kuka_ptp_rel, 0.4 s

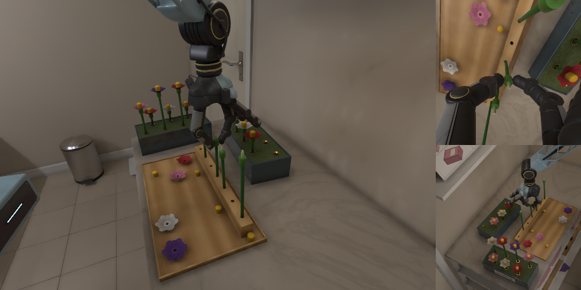R joints -5 26 27 108 -16 48 13, 621 278 171, 3 2 -100, 89 45 4, 14, tips 0 -20 176, 30 124 157, 0 17 178, -30 124 157. Torso joints 440. Camera 543 -266 479, 13 85 -51, 98 -18 -5

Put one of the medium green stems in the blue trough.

PTP_REL {A1 0.36, A2 -0.99, A3 0.36, A4 -0.58, A5 0.72, A6 1.45, A7 -0.62}
GRIP(0.0)
SET_thumb({thumb_x 0.0, thumb_y 15.5, thumb_z -5.4})
SET_index({index_x 0.0, index_y -9.7, index_z 7.1})
SET_middle({middle_x 0.0, middle_y -21.4, middle_z -8.6})
SET_ring({ring_x 0.0, ring_y -10.4, ring_z 9.5})
